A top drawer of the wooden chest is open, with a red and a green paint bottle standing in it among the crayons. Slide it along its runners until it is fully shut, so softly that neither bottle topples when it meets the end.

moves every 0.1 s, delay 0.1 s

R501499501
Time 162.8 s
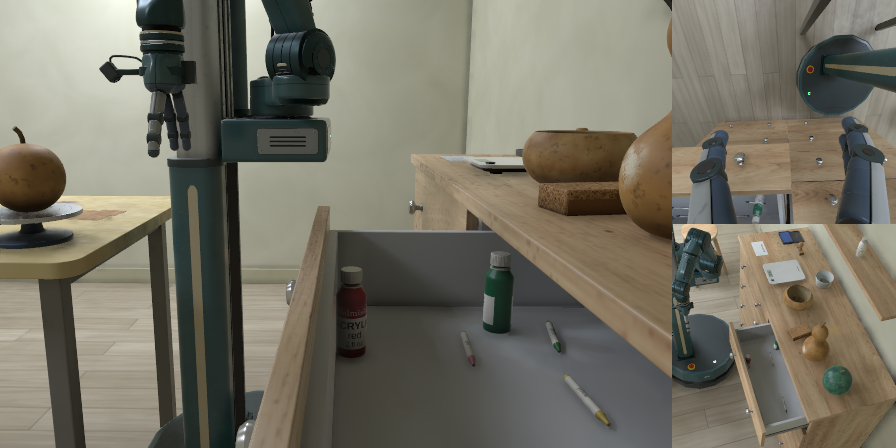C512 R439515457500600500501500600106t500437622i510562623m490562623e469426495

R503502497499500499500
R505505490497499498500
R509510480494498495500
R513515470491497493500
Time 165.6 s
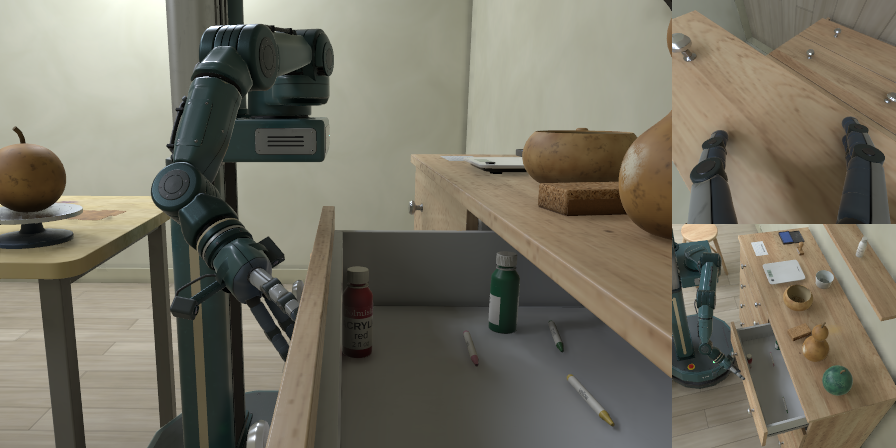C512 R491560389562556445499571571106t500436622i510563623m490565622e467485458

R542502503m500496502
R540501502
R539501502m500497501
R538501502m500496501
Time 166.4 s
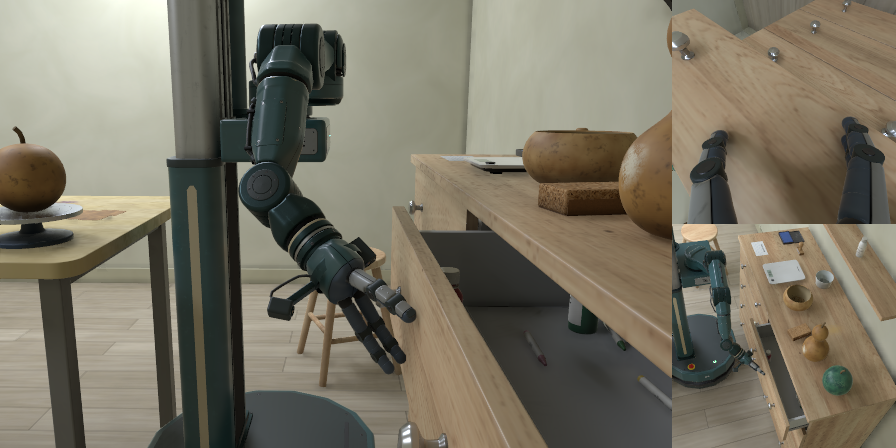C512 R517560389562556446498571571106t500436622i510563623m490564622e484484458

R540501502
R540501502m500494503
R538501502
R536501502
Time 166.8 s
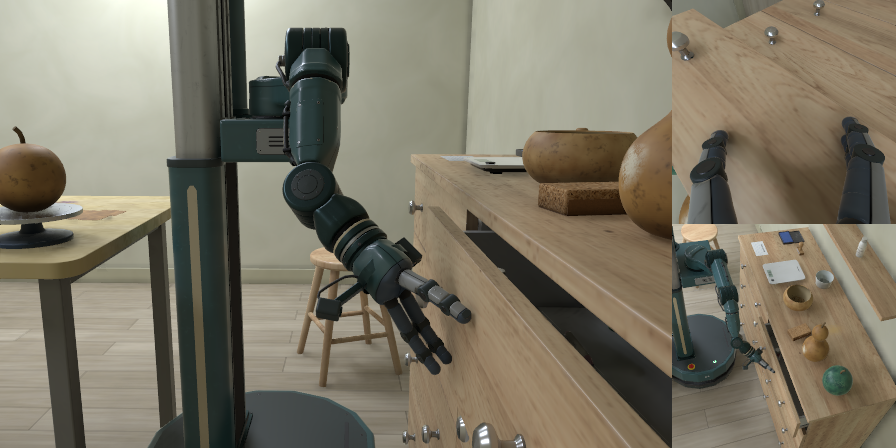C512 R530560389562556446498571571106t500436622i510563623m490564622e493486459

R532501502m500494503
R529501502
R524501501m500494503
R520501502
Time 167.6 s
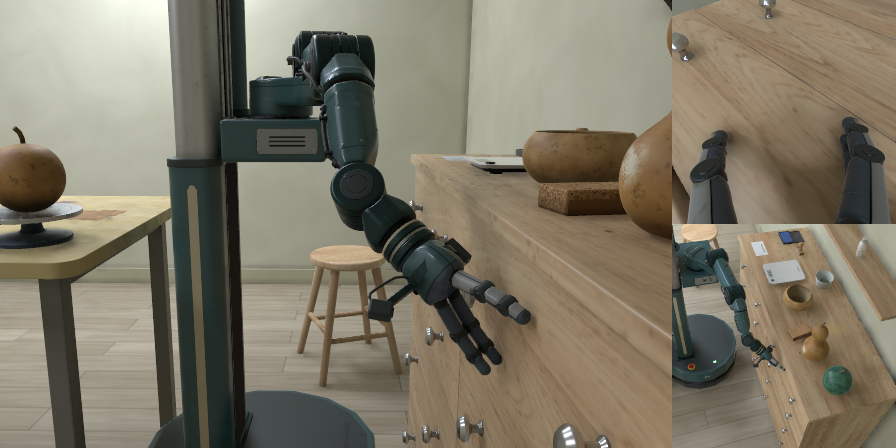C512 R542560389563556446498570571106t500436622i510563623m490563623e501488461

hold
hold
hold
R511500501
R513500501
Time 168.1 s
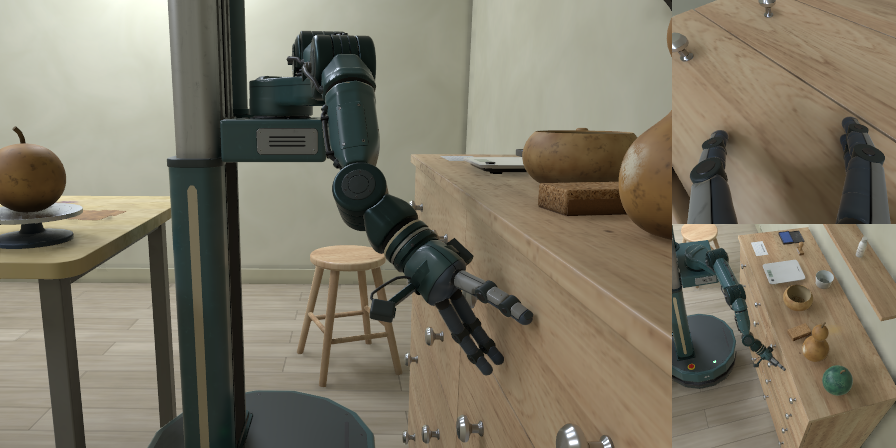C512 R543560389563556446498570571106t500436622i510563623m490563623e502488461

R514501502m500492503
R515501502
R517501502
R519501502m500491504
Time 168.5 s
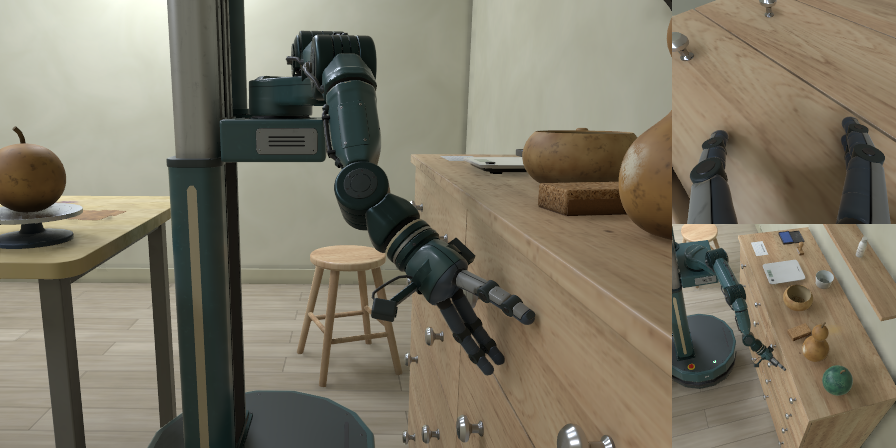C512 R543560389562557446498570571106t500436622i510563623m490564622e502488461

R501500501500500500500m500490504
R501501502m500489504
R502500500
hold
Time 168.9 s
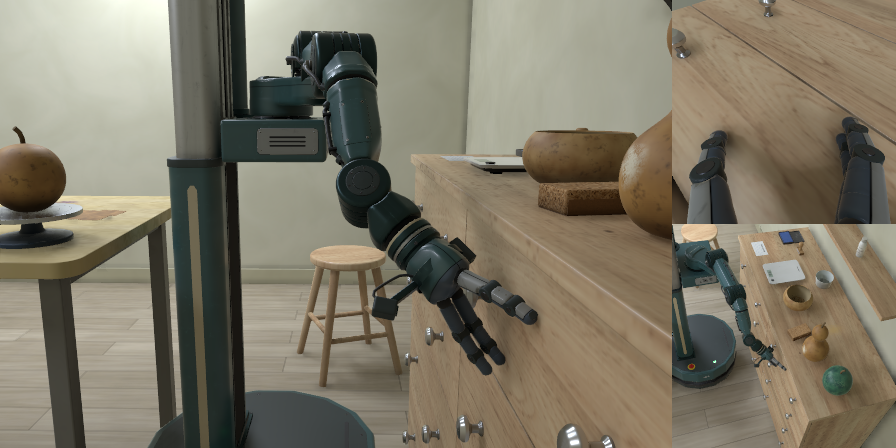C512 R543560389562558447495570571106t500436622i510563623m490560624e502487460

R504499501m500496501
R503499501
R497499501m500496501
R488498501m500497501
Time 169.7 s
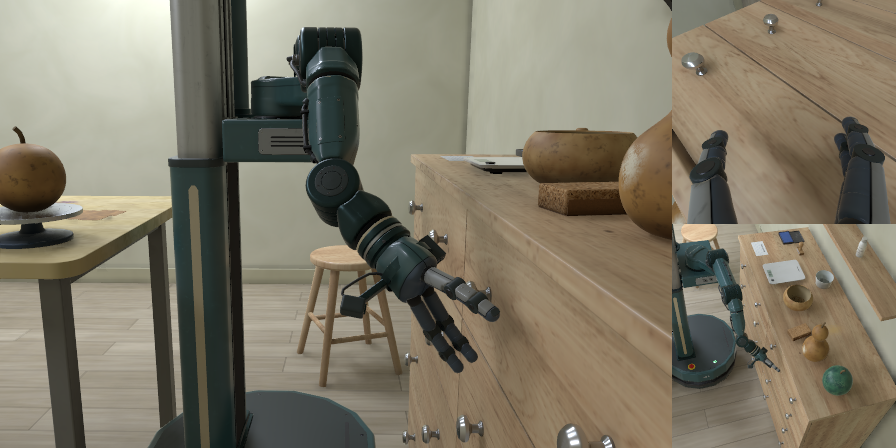C512 R532559389562557446497570571106t500436622i510563623m490559624e495484459

R459488501
R471491501m500501499
R482494501
hold
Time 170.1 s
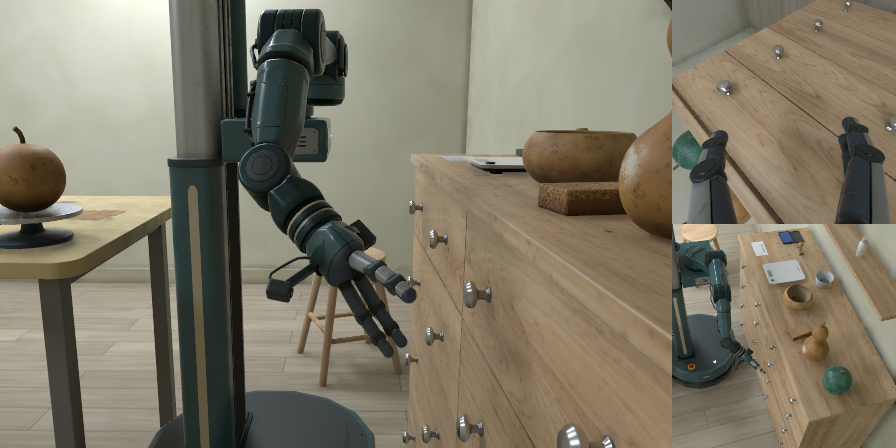C512 R514554389562557446498570571106t500436622i510563623m490562624e483479458

hold
hold
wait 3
R501499502
hold
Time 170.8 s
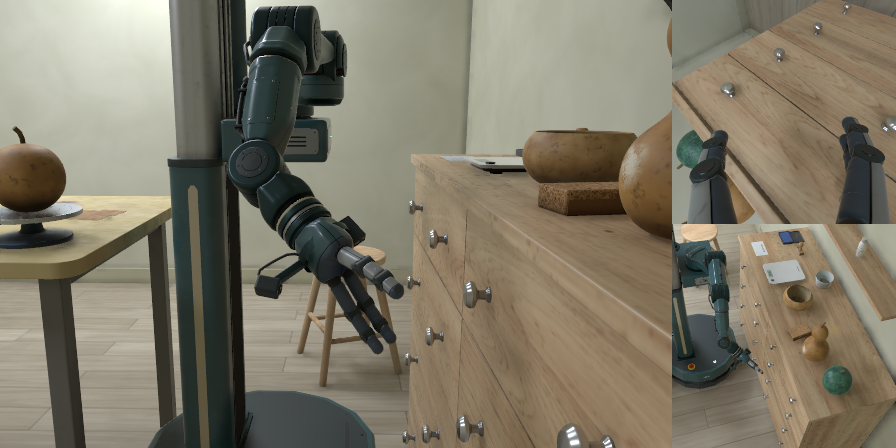C512 R512554389562557446497570571106t500436622i510563623m490563623e482479458

R500499501
hold
hold
hold
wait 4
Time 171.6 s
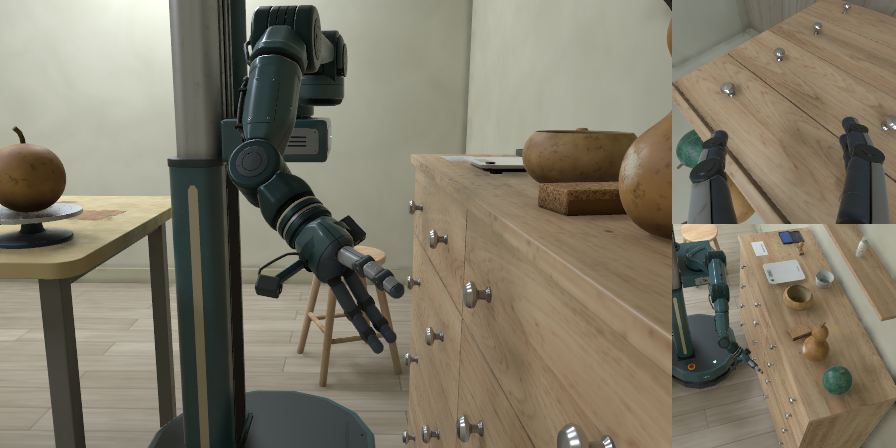C512 R512554389562557446497570571106t500436622i510563623m490563623e482478458

hold
hold
hold
hold
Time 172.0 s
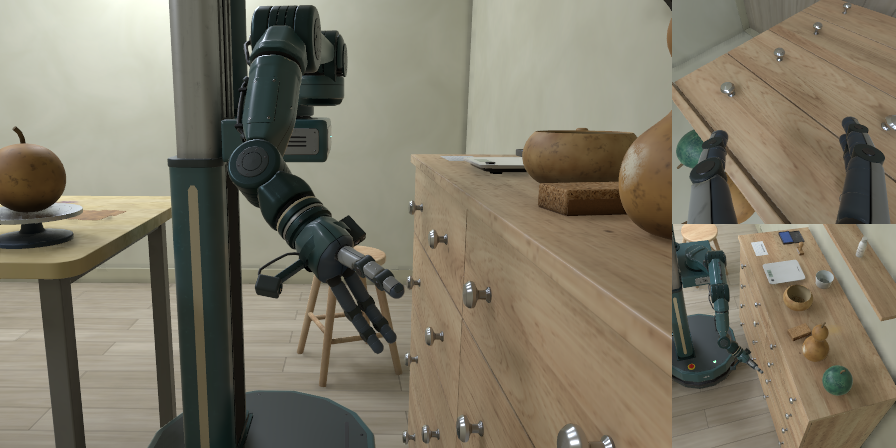C512 R512554389562557446497570571106t500436622i510563623m490563623e482478458

hold
hold
hold
hold
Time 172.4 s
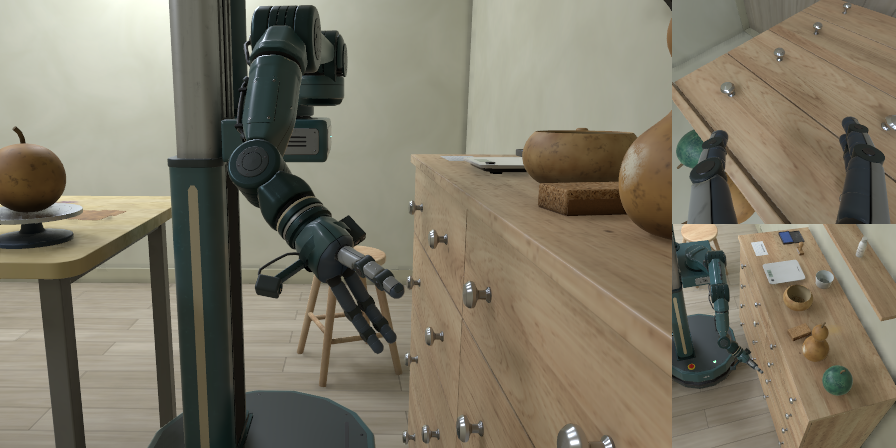C512 R512554389562557446497570571106t500436622i510563623m490563623e482478458

done
